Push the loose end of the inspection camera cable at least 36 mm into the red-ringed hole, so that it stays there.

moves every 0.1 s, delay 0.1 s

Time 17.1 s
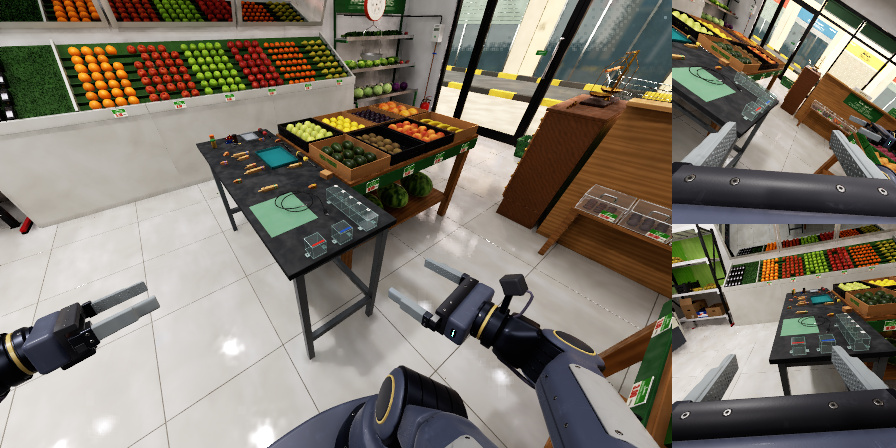C541 R536598324434515574575505566110e535548227 L420591308565514575572456446110e419540210

hold
B502500496
B509500487
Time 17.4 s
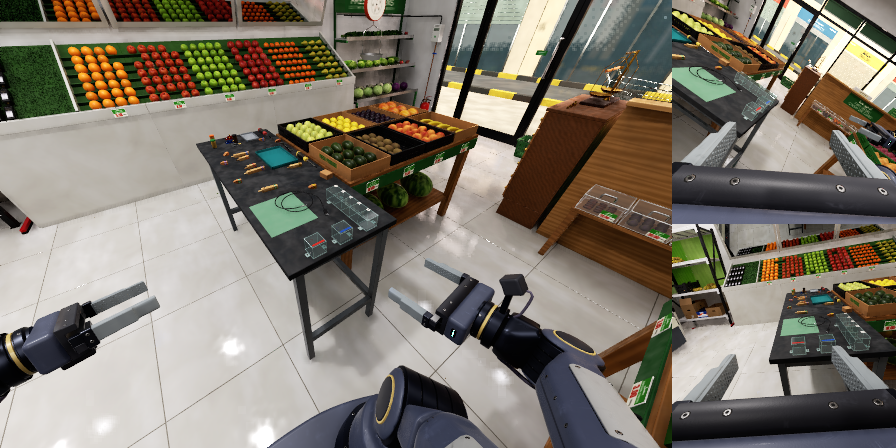C541 R536598324434515574575505566110e535548227 L420591308565514575572456446110e419540210

B517500474
B526500461
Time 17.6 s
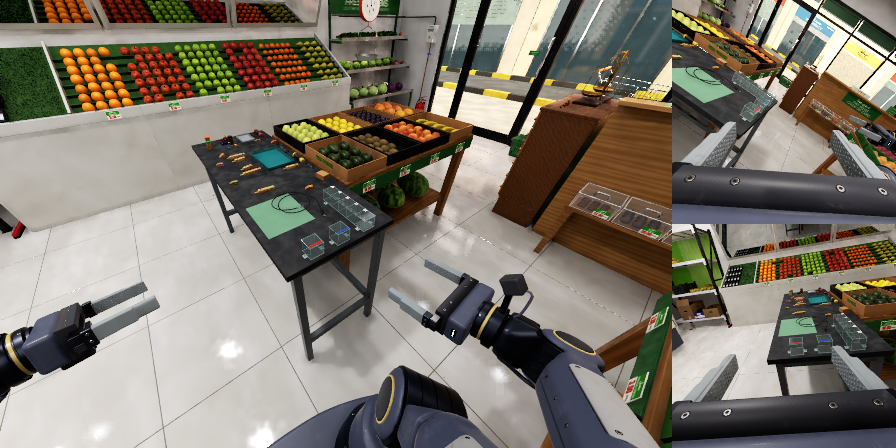C540 R536598324434515574575505566110e535548227 L420591308565514575572456446110e419540211

B534500448
B540499439
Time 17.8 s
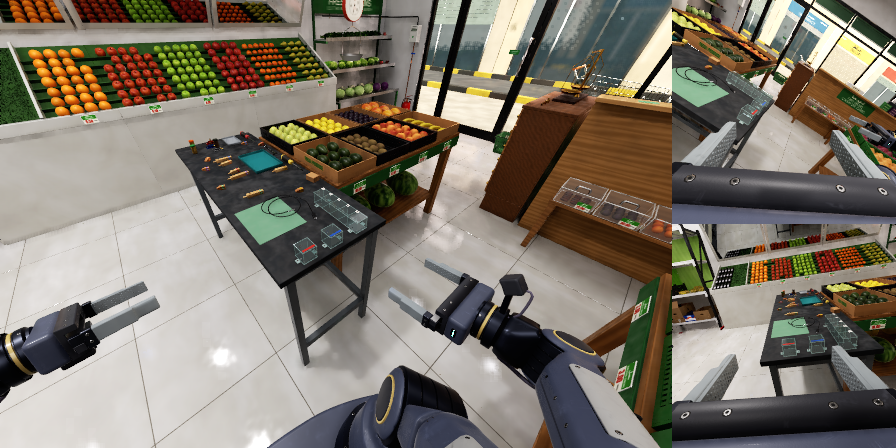C540 R536598324434515574575505566110e536548227 L420591308565514575572456446110e420540208

B545499430
B548499426
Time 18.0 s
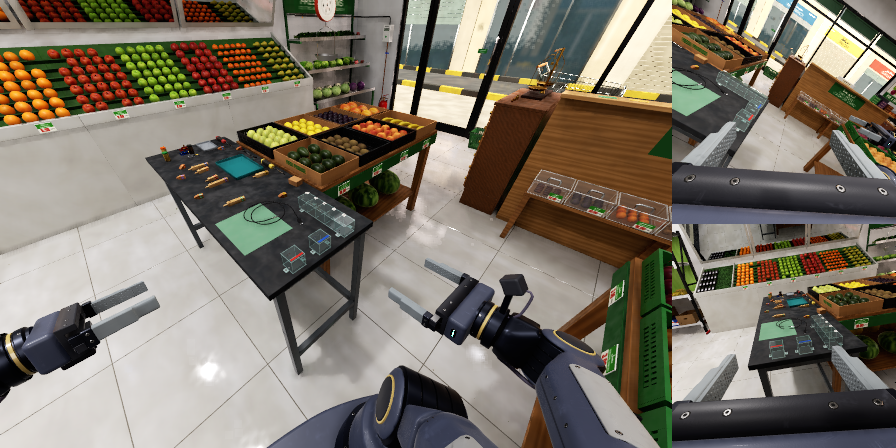C541 R536598324434515574575505566110e537548226 L420591308565514575572456446110e421540207

B551498421
B550498423
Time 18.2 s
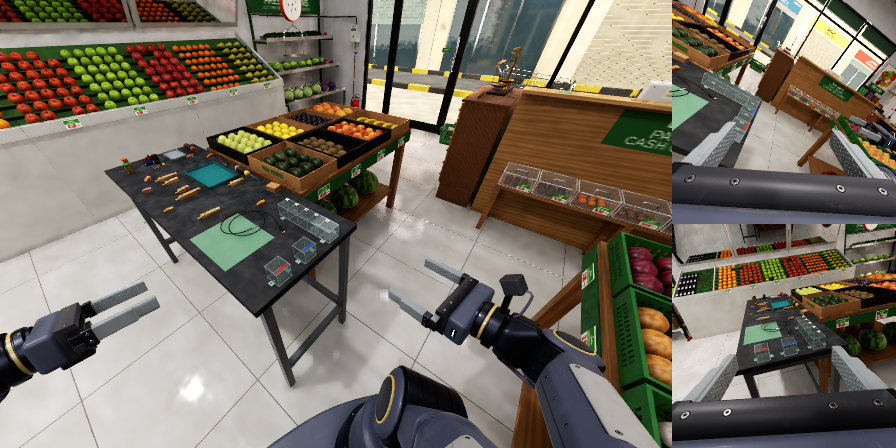C541 R536598324434515574575505566110e537548226 L420591308565514575572456446110e422540206

L502499500 B549498424
B546499430
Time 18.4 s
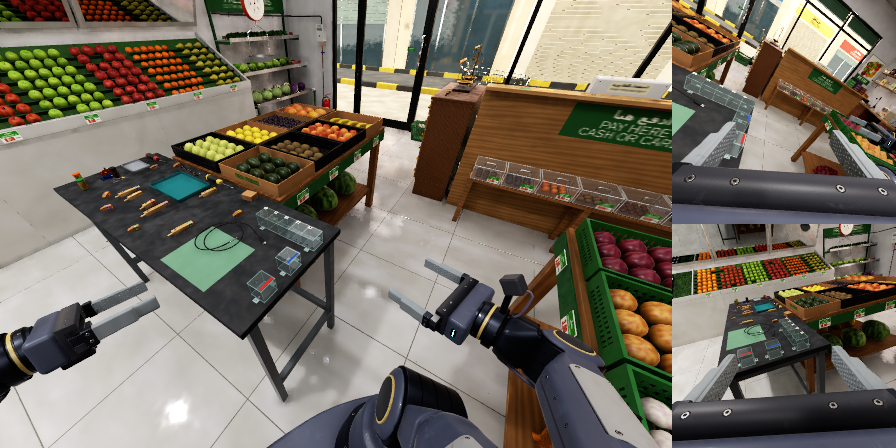C541 R536598324434515574575505566110e537548226 L420591308565514575572456446110e421540206

B542499436
B535499445
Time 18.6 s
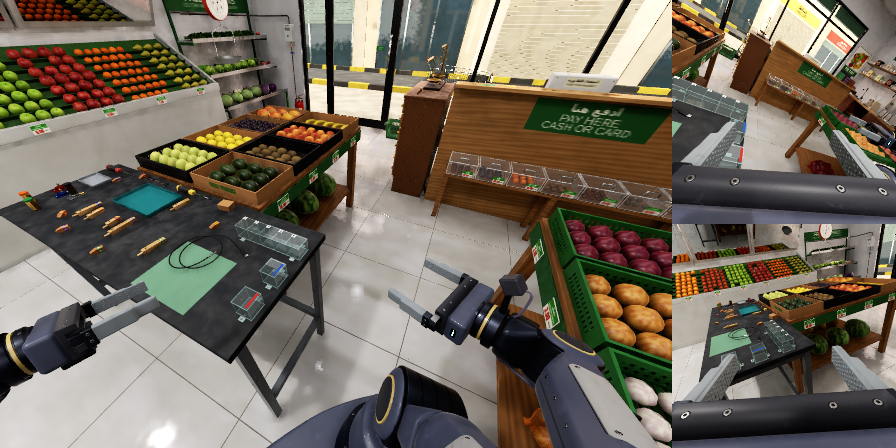C541 R536598324434515574575505566110e535548227 L420591308565514575572456446110e420540210

B528499456
B520500470
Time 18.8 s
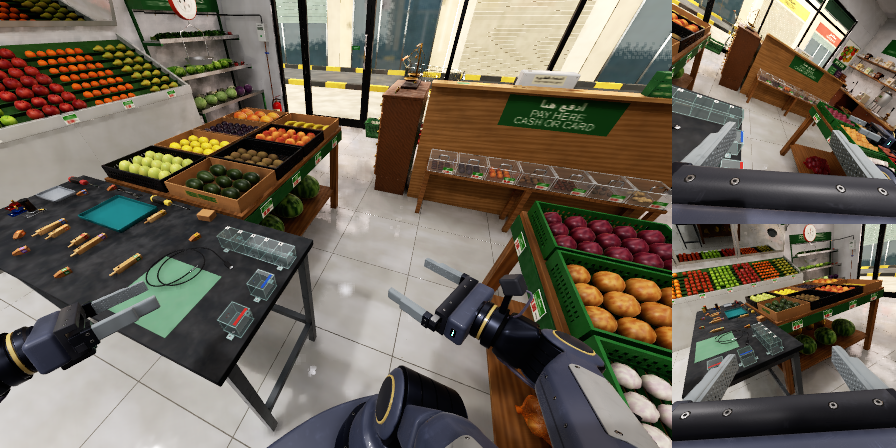C541 R536598323434515574575505566110e536548226 L420591308565515575572456446110e421540207

R502499498 B512501482
hold
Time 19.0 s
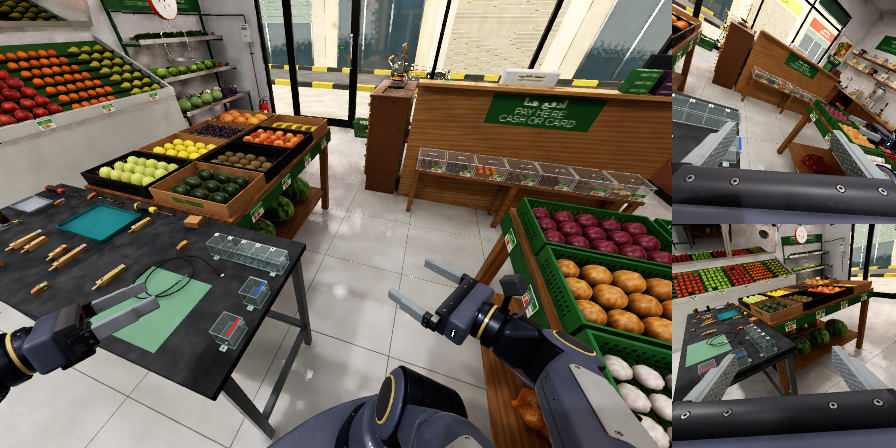C541 R536598323434515574575506566110e535548226 L420591308565515575572456446110e420540209

hold
hold
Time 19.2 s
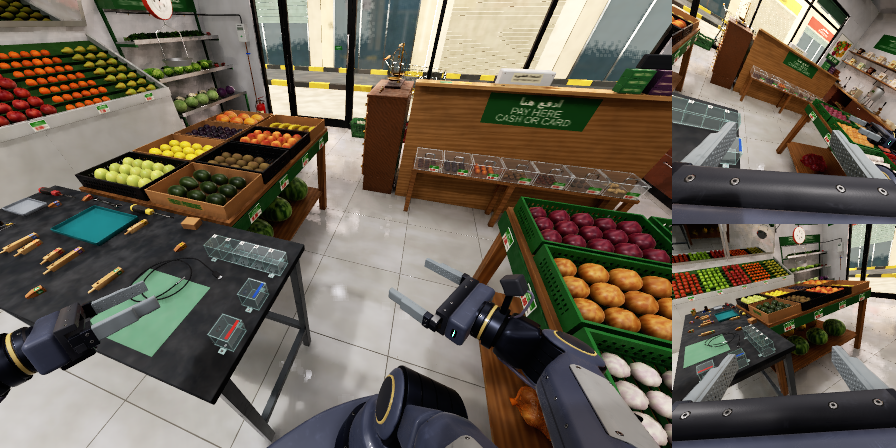C541 R536598323434515574575505566110e535548227 L420591308565514575572456446110e420540210

hold
hold
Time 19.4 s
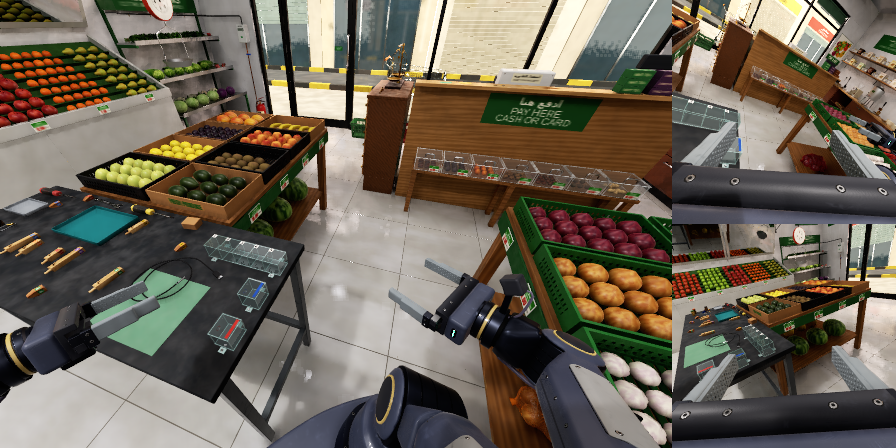C541 R536598324434515574575505566110e535548227 L420591308565514575572456446110e419540210

hold
hold
L489510510496501505460
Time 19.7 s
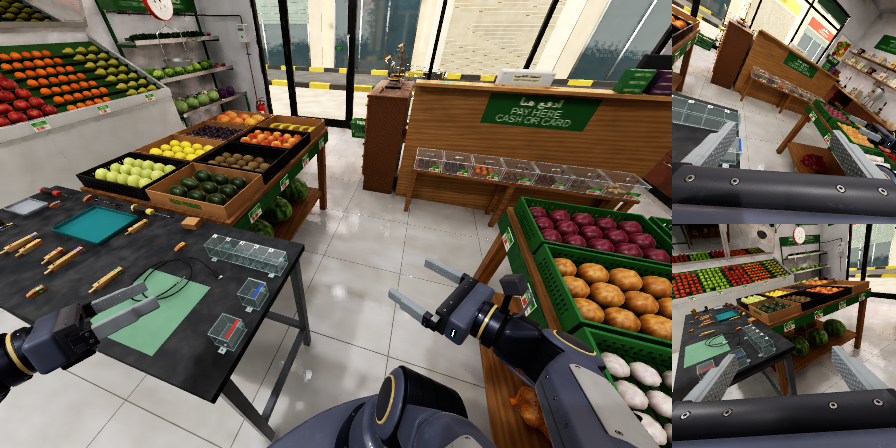C541 R536598324434515574575505566110e535548227 L420591308565514575572456446110e419540210

L478521521492501511460
L469530530489501515460
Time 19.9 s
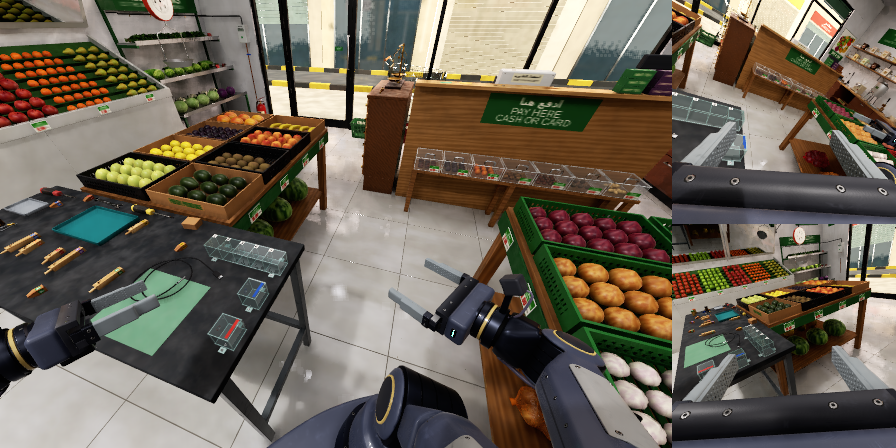C541 R536598324434515574575505566110e535548227 L417593311565520573573458447110e418540212

L466532532488502517500
L463534534487502518460
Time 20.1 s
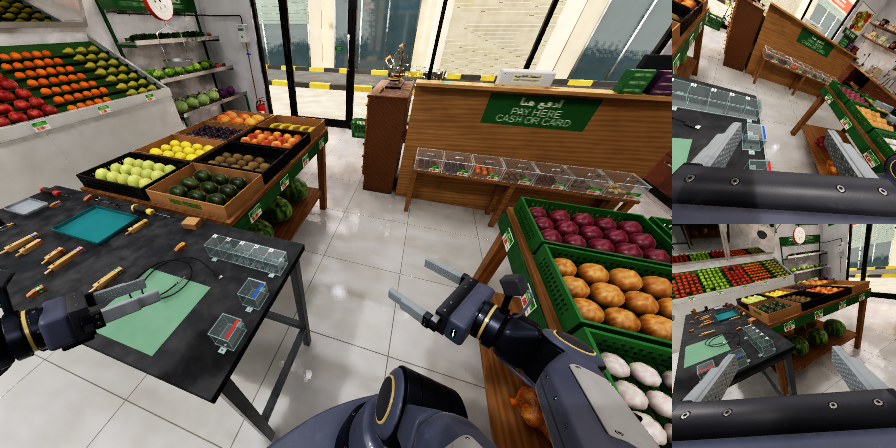C541 R536598324434515574575505566110e535548227 L410600317563533570577462449090e414541219

L463535533488501518460
L462536533488501519460
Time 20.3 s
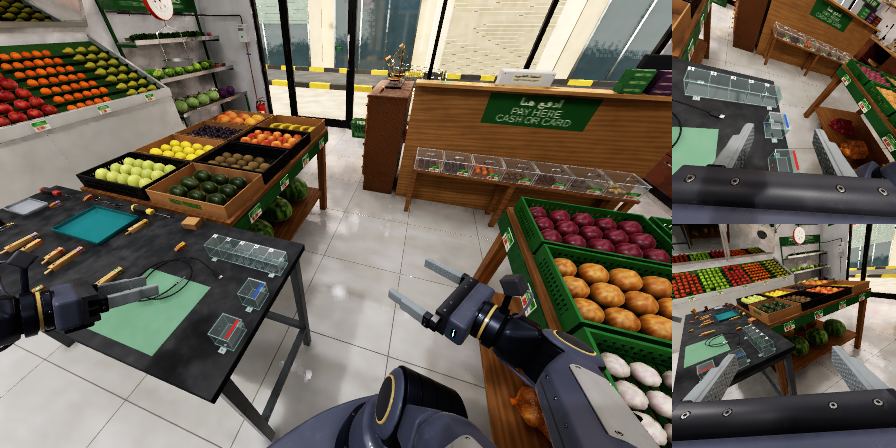C541 R536598324434515574575505566110e535548227 L402607324559548565581467451061e410543227

L463535532487501518472
L464536531487501518500
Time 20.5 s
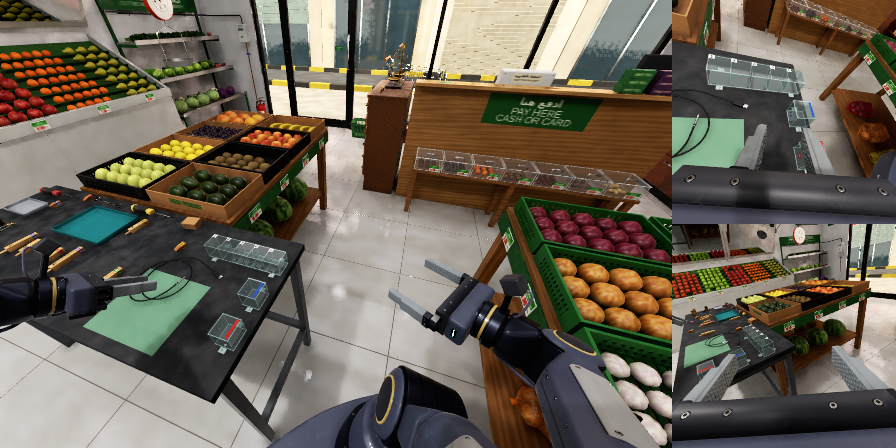C541 R536598324434515574575505566110e535548227 L394615331552561560584474453032e407546237

L464537530488501518500
L465537529488501518500
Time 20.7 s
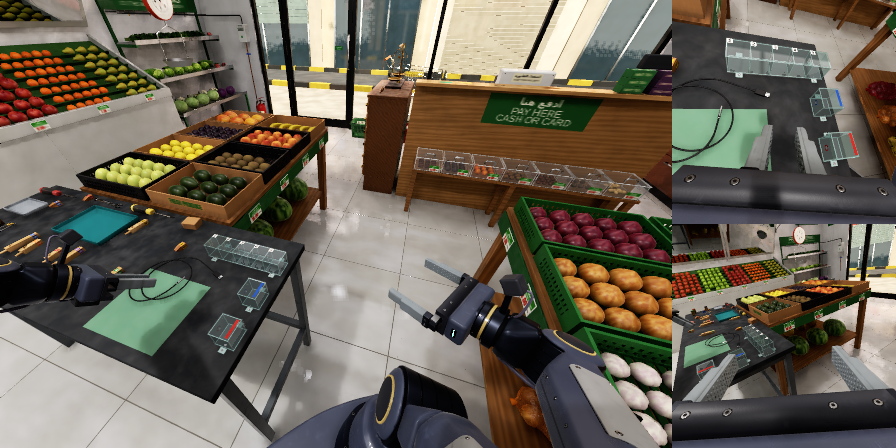C541 R536598324434515574575505566110e535548227 L386623337545572553587480454026e405550247

L465538528488502518500
L467540526488502518500
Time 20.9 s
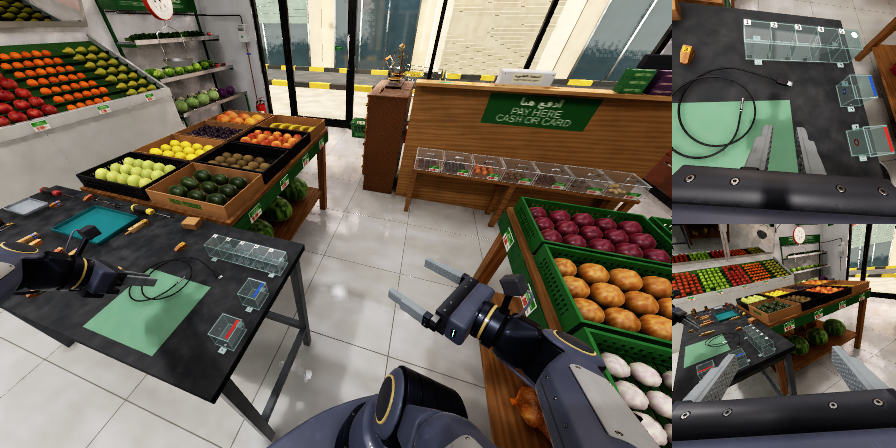C541 R536598324434515574575505566110e535548227 L379631343535582545588487454026e404555256

L471538522489501517500
L477533518492500513500
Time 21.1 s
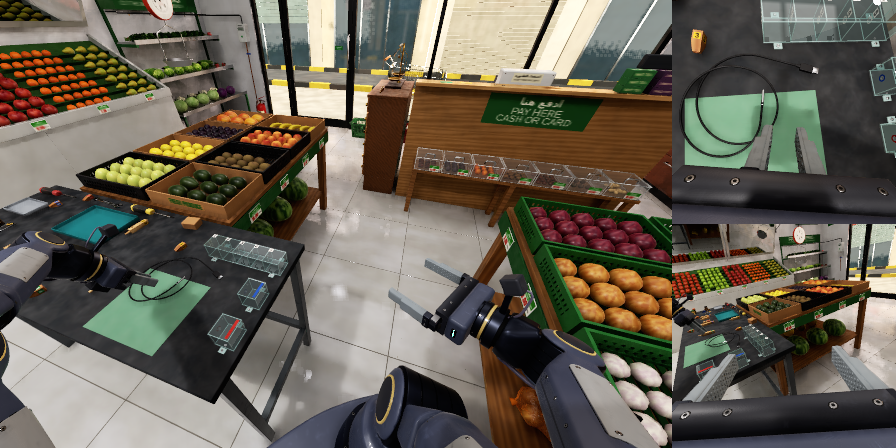C541 R536598323434515574575505566110e535548226 L370641350523591535588495454026e404565270

L483527513494500509500
L491515506
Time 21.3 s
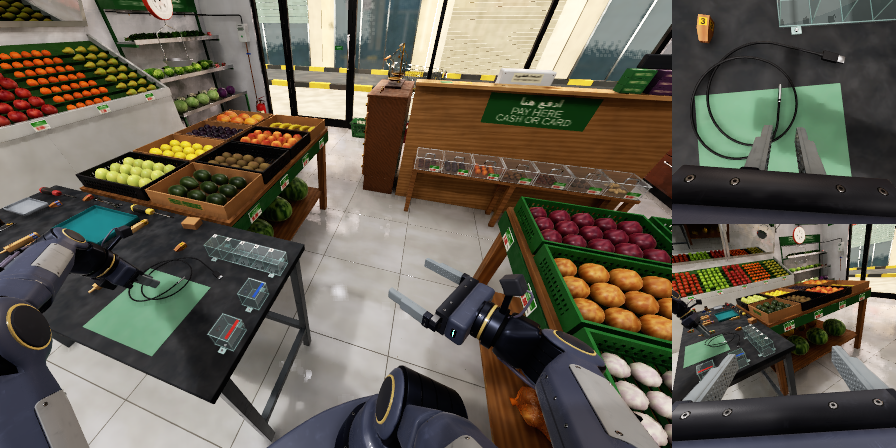C541 R536598323434515574575506566110e535548226 L367646352518593532589498453026e404568274

hold
hold
